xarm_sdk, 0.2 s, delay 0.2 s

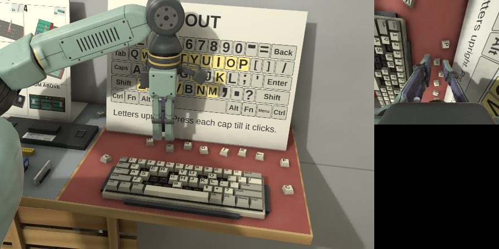R 610 -315 56, 0 0 -100, 99 -10 0, 24. Camera -89 -306 474, 86 -7 -50, -6 -100 4
arm.set_servo_cartesian([609.6, -314.6, 55.7, 180.0, 0.2, 84.0])
arm.set_gripper_position(170)

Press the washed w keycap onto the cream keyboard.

arm.set_servo_cartesian([608.7, -326.8, 29.4, 180.0, 0.2, 84.1])
